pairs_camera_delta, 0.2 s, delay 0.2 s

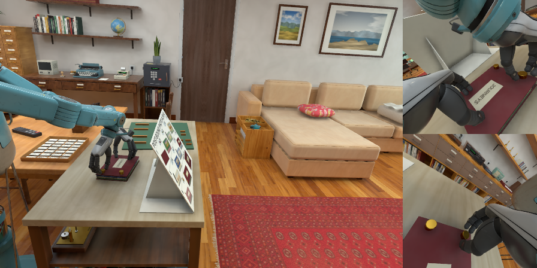R -418 148 1071, -6 93 35, -45 29 -85, 26, tips 15 27 124, 24 68 125, 7 67 125. L -371 105 1197, -10 100 2, -95 -10 28, 54, tips 18 -14 124, 21 -83 125, 5 -82 125. Base. Camera 1388, 6 -93 -36

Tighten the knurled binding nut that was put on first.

R: position x=+2 y=+2 z=-1 rotation rx=+0.0 ry=+0.1 rz=+0.0 grip=-9 thumb thumb_x=+0 thumb_y=+4 thumb_z=+0 index index_x=+0 index_y=-5 index_z=+0 middle middle_x=+0 middle_y=-7 middle_z=+0 | L: position x=-3 y=+6 z=+2 rotation rx=+0.1 ry=+0.0 rz=+0.4 grip=+5 thumb thumb_x=-3 thumb_y=+4 thumb_z=+0 index index_x=+0 index_y=+0 index_z=+0 middle middle_x=+0 middle_y=-1 middle_z=+0 | base forward=+0 left=+0 turn_left=+0.0
